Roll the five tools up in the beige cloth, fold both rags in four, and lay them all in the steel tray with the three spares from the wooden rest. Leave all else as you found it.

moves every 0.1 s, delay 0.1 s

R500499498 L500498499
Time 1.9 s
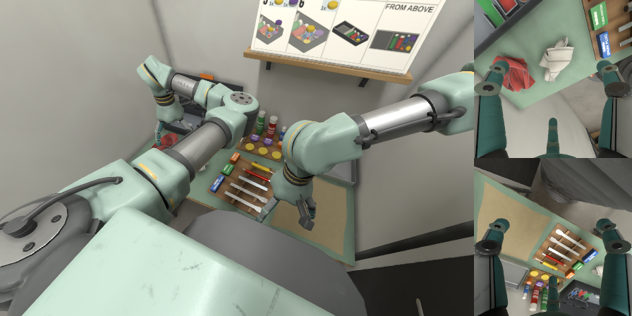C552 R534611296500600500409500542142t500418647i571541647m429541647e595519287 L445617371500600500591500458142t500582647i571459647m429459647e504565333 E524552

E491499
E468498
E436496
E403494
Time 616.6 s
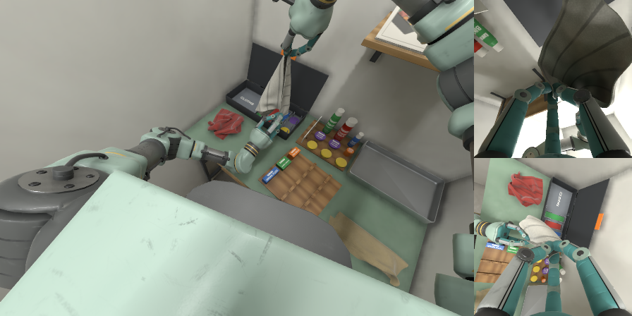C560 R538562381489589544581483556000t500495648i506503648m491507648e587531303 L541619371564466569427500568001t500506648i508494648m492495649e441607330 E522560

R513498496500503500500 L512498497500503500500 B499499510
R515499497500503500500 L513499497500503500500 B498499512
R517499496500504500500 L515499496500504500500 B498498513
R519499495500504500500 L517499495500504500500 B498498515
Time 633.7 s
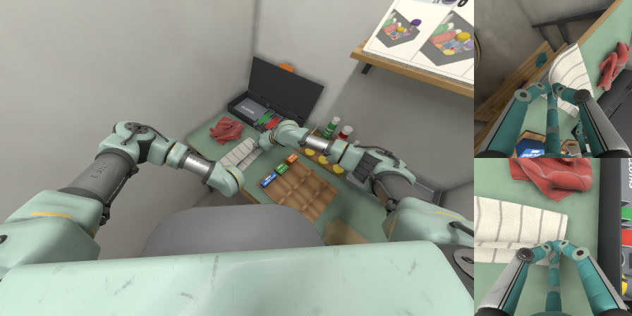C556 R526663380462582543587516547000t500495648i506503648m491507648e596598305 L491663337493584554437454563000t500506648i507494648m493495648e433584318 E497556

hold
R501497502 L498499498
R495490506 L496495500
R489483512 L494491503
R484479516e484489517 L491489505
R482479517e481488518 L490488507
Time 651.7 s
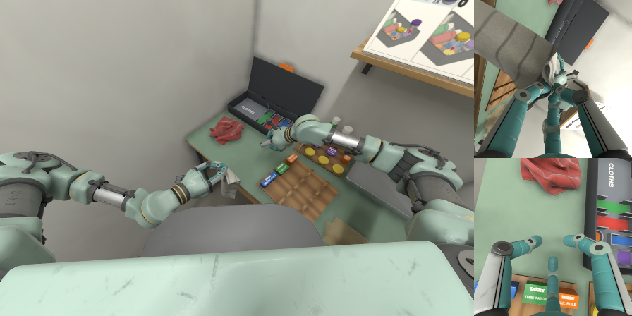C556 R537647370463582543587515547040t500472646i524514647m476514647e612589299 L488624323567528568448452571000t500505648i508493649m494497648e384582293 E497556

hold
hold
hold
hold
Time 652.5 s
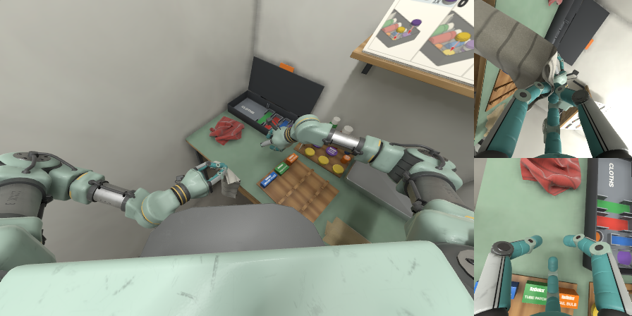C556 R537647370463582543587515547040t500472646i524514647m476514647e612589299 L488624323567528569448452571000t500505648i508493649m494497648e384582293 E497556

hold
hold
hold
hold
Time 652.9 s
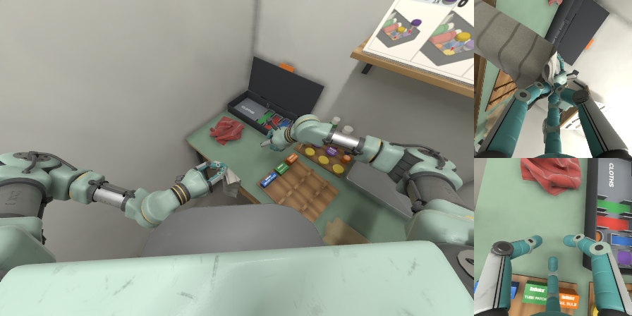C556 R537647370463582543587515547040t500472646i524514647m476514647e612589300 L488624323567528569448452571000t500505648i508493649m494497648e384582293 E497556

hold
hold
hold
hold
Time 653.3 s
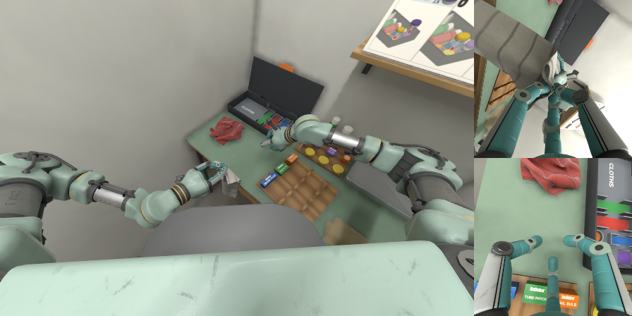C556 R537647370463582543587515547040t500472646i524514647m476514647e612589299 L488624323567528569448452571000t500505648i508493649m494497648e384582293 E497556

hold
hold
hold
hold
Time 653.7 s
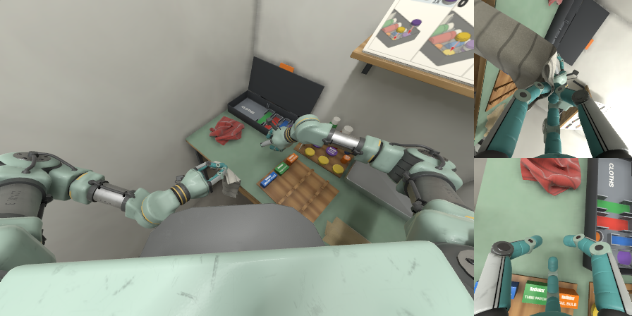C556 R537647370463582543587515547040t500472646i524514647m476514647e612589299 L488624323567528569448452571000t500505648i508493649m494497648e384582293 E497556

hold
hold
hold
hold
hold
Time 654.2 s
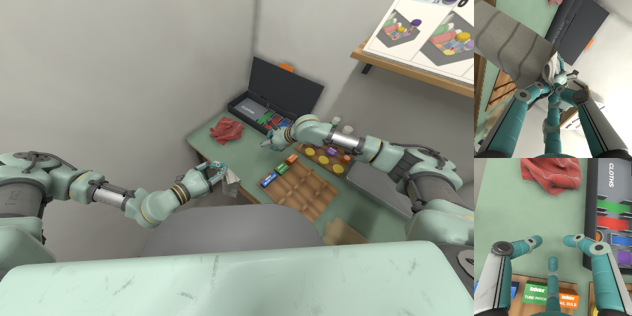C556 R537647370463582543587515547040t500472646i524514647m476514647e612589299 L488624323567528569448452571000t500505648i508493649m494497648e384582293 E497556

hold
hold
L506498504498500502500
L512497509497500504500
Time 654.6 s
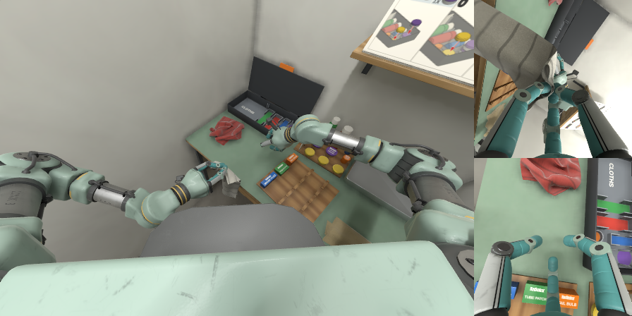C556 R537647370463582543587515547040t500472646i524514647m476514647e612589299 L488624323567528568448452571000t500505648i508493649m494497648e384582293 E497556

L517496515495500505500
L520496517495500506500
L521496519494500506500
L522497519494500506500
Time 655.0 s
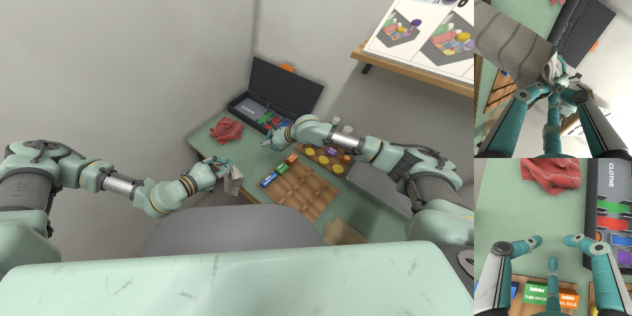C556 R537647370463582543587515547040t500472646i524514647m476514647e612589300 L494624329565536567451453574000t500505648i508493649m494497648e391578301 E497556

L523499521493500506500e531478530
L524502523492500507500
L526504524492500508500
L526507525492500509500
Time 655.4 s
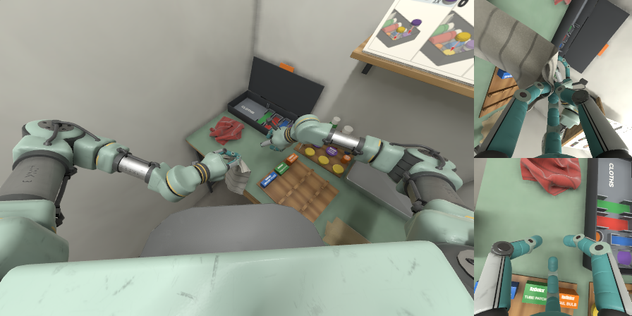C556 R537647370463582544587515547040t500472646i524514647m476514647e612589299 L501625335563545563454456577000t500505648i508493649m494497648e398573308 E497556

L525510524492500508500
L524513522492499507500
L522516520493499507500
L520518519494500507500
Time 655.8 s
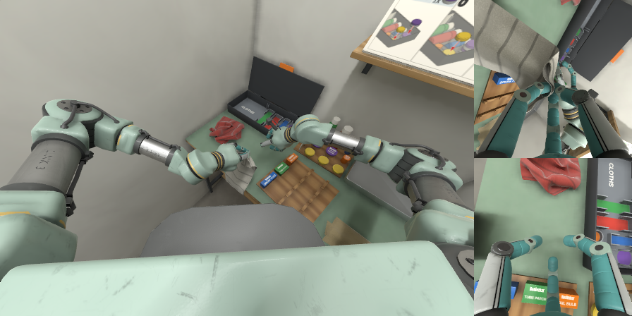C556 R536647370463582543587515547040t500472646i524514647m476514647e612589299 L510630344557557559458459581000t500505648i508493649m494497648e413566318 E497556

L518520517494500506500
L515521516495500505500
L513524514495500505500
L511523512496500504500e526502506
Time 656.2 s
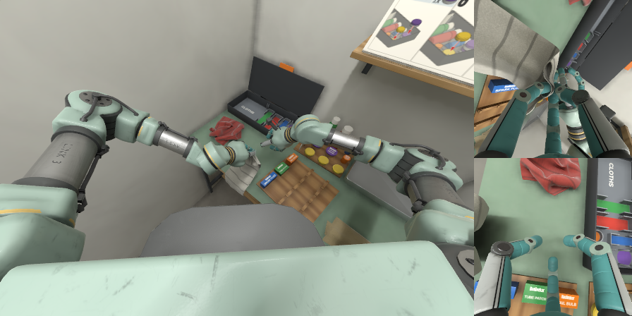C556 R536647370462582543587515547040t500472646i524514647m476514647e612589299 L515637350554564555461462583000t500505648i508493649m494497648e423564321 E497556

L508517507497500503500e521499505
Le512498503
hold
hold
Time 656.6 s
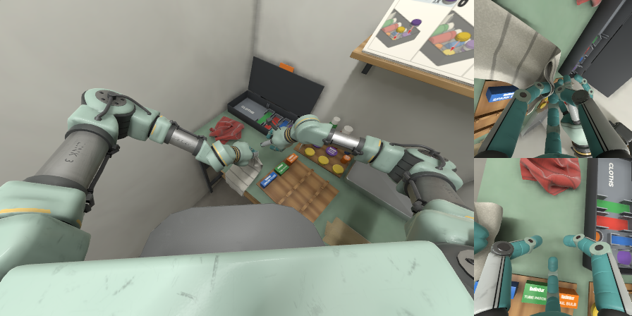C556 R536647370462582543587515547040t500472646i524514647m476514647e612589299 L518642352552567553462463584000t500505648i508493649m494497648e428565322 E497556

hold
hold
hold
hold
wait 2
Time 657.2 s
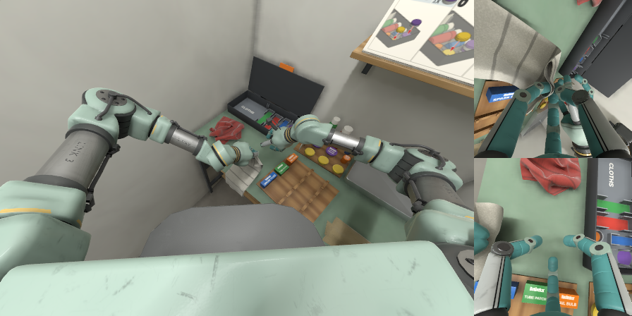C556 R536647370462582543587515547040t500472646i524514647m476514647e612589299 L518642352552567553462463584000t500505648i508493649m494497648e428564322 E497556

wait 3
R499497500t500499500i501501500m499501500
R499489506t500498500i502501500m498501500 L500497500
R499479514 L501495502
R499472520 L503493504
R499468523 L504492505
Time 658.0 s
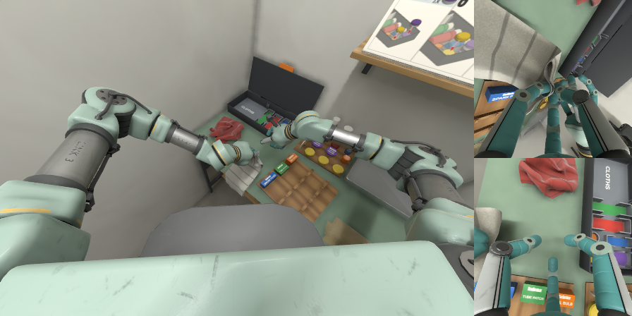C556 R536644373462582544587515547043t500470646i526515647m474515647e611587300 L518642352552567553462463584000t500505648i508493649m494497648e428564323 E497556

R499468523 L506491507
R499469521 L508490510
R499477515 L509491510
L508492509
